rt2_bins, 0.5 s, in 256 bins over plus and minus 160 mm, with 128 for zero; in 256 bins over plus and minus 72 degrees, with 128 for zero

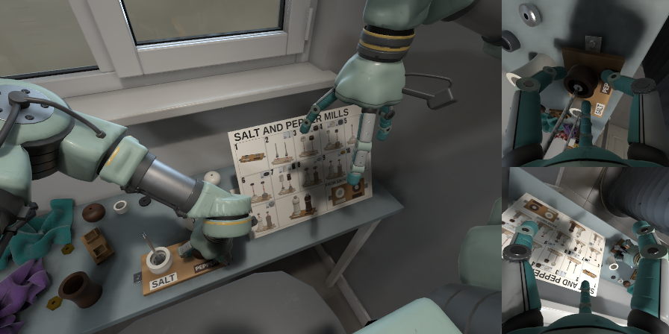R 337 -303 333, 0 0 -100, 0 100 0, 142, tips 0 -82 147, 71 41 147, -71 41 147. L 390 -22 48, 31 21 -93, -77 -51 -38, 64, tips 0 36 147, 37 -19 148, -38 -20 148. Base. Head -21 44. Camera 102 -32 585, 67 -26 -70, -36 -93 0

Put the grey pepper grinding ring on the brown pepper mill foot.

0 128 128 128 128 128 128 0 128 128 128 128 128 128 128 128 128 135 126 202 131 129 127 117 128 129 128 128 127 128 129 128 128 128 128 128 128 128
